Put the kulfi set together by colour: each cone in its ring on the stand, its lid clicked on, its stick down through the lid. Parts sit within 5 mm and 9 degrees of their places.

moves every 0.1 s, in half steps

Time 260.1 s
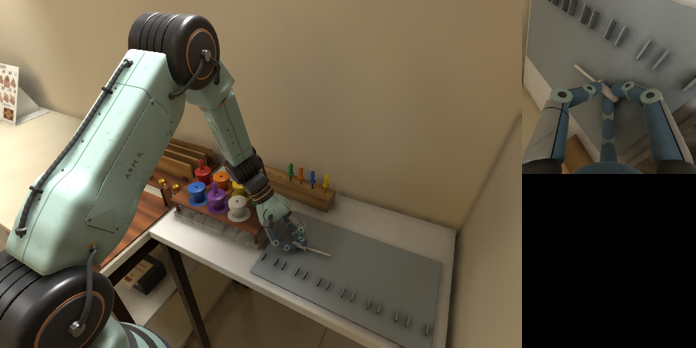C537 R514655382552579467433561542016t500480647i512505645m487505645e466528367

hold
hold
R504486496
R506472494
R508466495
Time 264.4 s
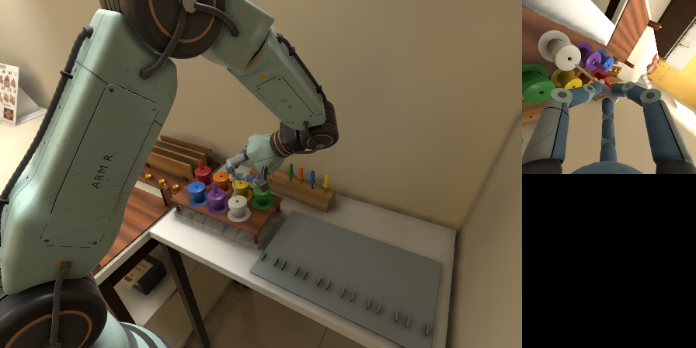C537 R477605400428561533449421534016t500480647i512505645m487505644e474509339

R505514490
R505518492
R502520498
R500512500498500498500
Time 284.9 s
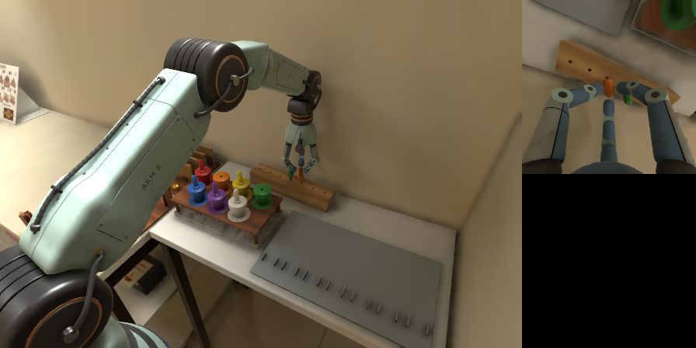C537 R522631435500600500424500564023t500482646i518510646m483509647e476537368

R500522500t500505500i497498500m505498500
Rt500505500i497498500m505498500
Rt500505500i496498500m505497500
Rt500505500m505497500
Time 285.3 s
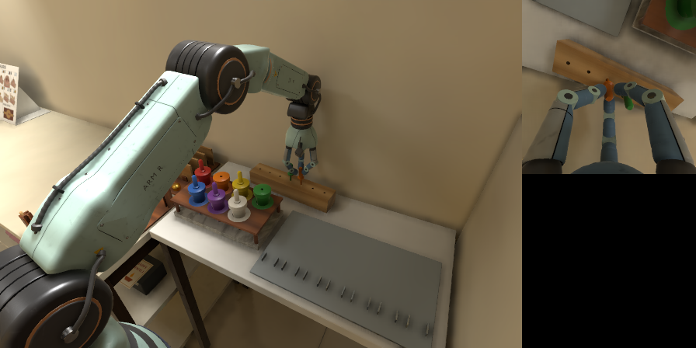C537 R522632435500600500424500564013t500487647i514508646m488507648e477538368

Rt500500499i496498500m500499499
Rt500499500
R498496500i496498500
R500470500i496498500
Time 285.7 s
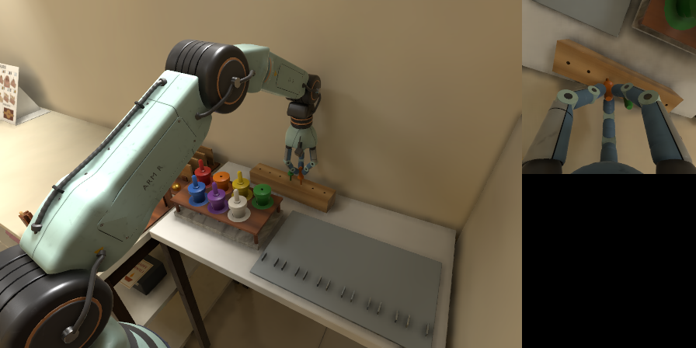C537 R522632435500600500424500564012t500486647i511506646m487507647e477538368

R496440500i496498500
R478422496t500503499i498499499m503499499
R454422495t500507497i494497496m508496496
R426434495t500511495i490494493m513494493
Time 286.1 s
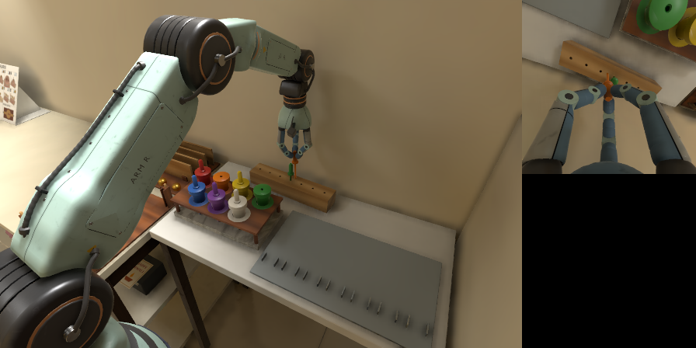C537 R515615434500600500424500564009t500487647i509506646m488507646e472529364

R406450493t500510495i489493493m513493493
R398460493i491494494m511494494
R394464490i490494493m512493493
R392472490t500510495i488493493m513492493
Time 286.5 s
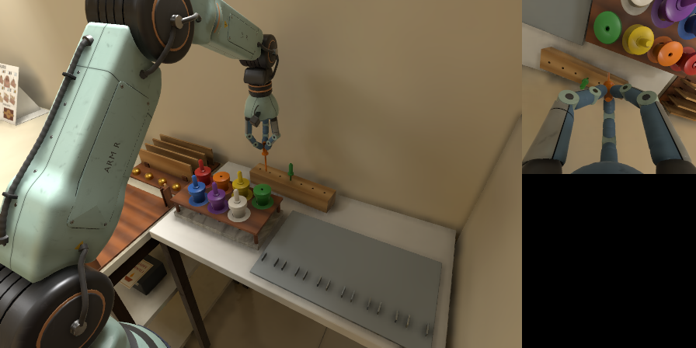C537 R492607432501600500424500564008t500488646i509505646m488507646e460515359

R390476490
R388482490m513492492
R394490490
R408498491
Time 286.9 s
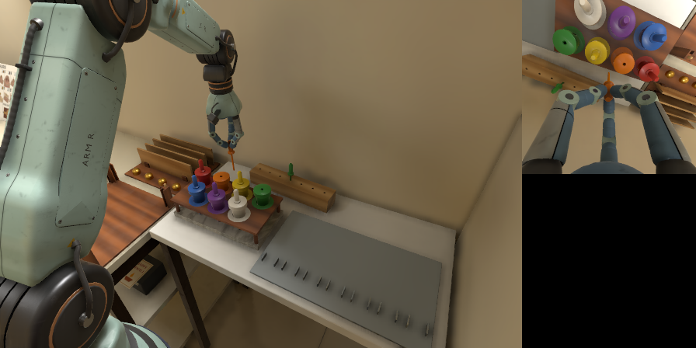C537 R469604429501600500424501565008t500488646i509505646m489507646e450507353

R430502495
R462502497t500509496i490494494m511493494
Rt500507496i492496495m509494495
R500500500
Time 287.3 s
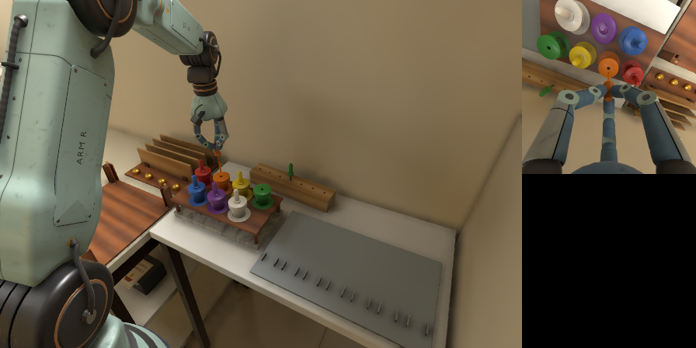C537 R461604429500600500424500565008t500488647i509505646m488507646e446505352

hold
R500502500i492496496
R500510496
R501522492498500498500
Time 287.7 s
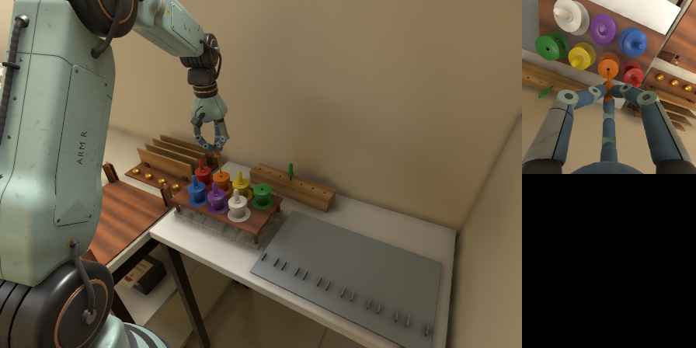C537 R462605428500600499424501565008t500488646i509505646m488507646e446505352

R500532494
R498542498
R500556500
R500566500
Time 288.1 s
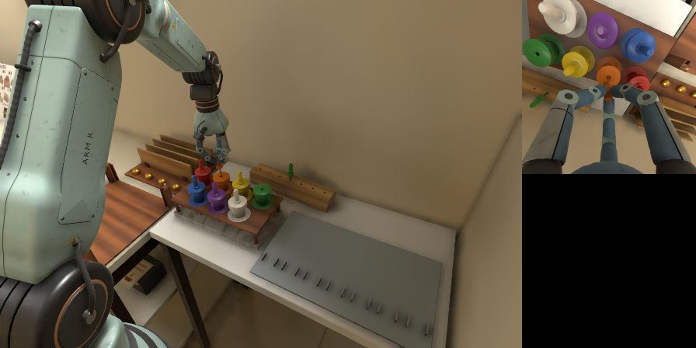C537 R461616428501600499424502565008t500488646i509505646m488507646e447508356

R500554500
R500536500
R500516498
hold
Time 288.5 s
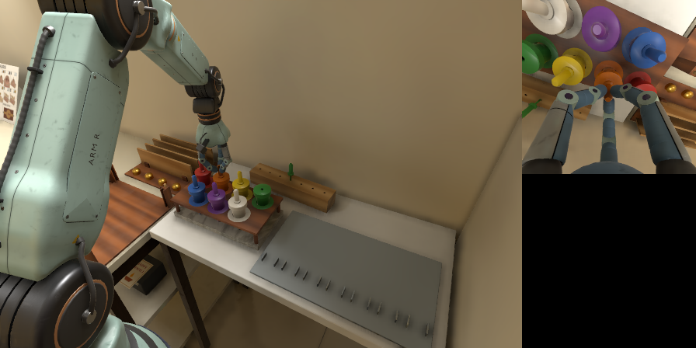C537 R461623428501600499424502565008t500488646i509505646m488507646e448511359

R500500500i491495495
hold
Rt500505498i494497497m507495497
Rt500502499i498499499m502498499
Rt500499500i501501500m499501500
Rt500497500i503502500m497502500
Rt500495500i504503500m496503500
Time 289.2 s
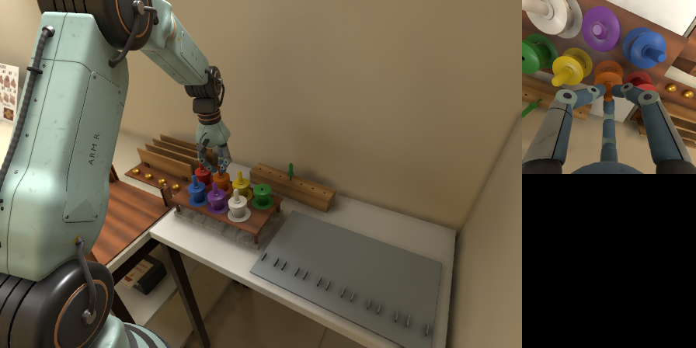C537 R461623428501600499424502565013t500485647i511506646m486508646e448511359

Rt500490500i510506500m491505500
Rt500492500m494504500
Ri507503501m496502500
hold
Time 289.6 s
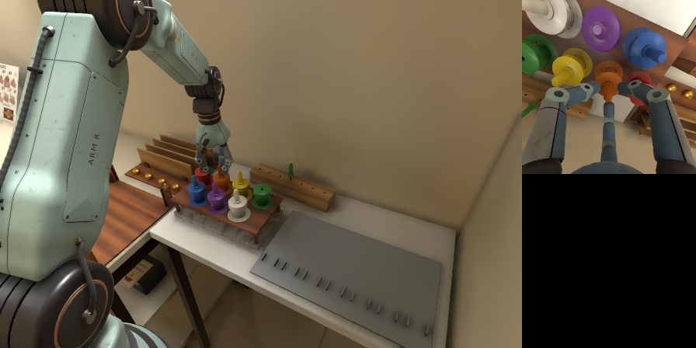C537 R461623428501600499424502565031t500477647i520511646m480512646e448511359

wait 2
R500498500
R500492500
R502474500
R510458503
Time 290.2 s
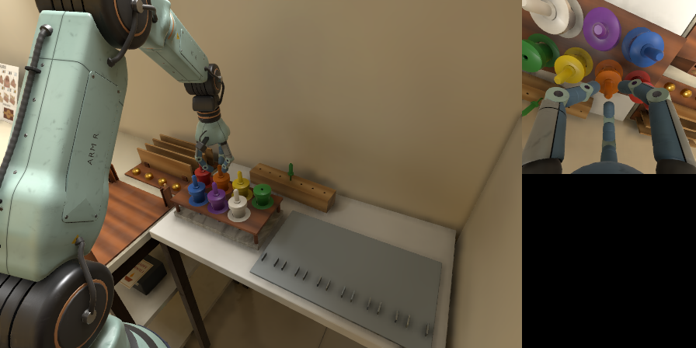C537 R462620428501600499424502565031t500477647i520511647m480511646e447510358

R543460511
R583470520
R603488524
R606502526
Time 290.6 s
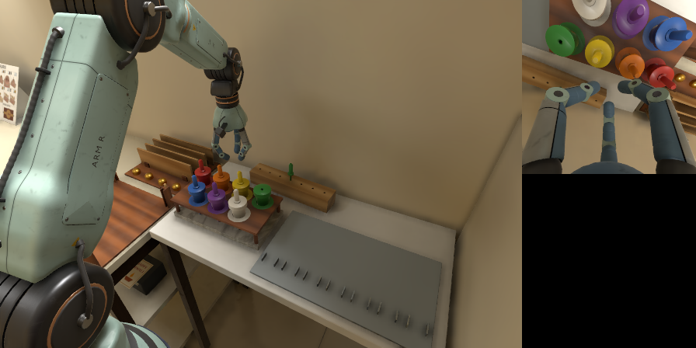C537 R477614431501600499424501565031t500477647i520511647m480511646e453512359

R606510526
R604516526502502500500
R605524524
R599528523
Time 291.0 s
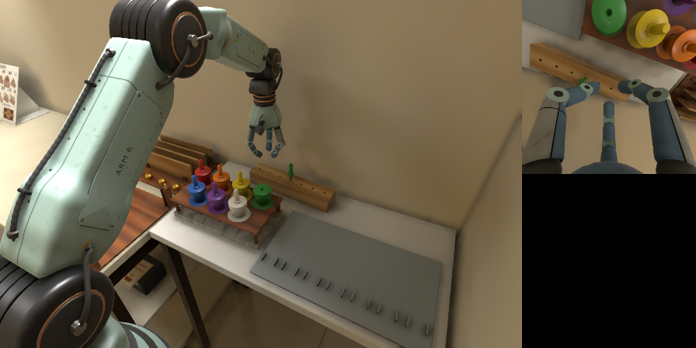C537 R500617437500600499424500565031t500477647i520511647m480511646e464524365

R583528520
R561526514
R533516508
hold
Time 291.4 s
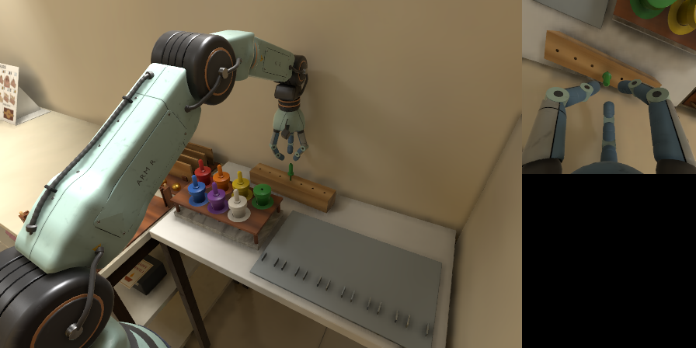C537 R514622440500600499424500565031t500477647i520511647m480511646e472535369

R500498500502500500500
hold
hold
R500526498t500505500i495498500m504498500
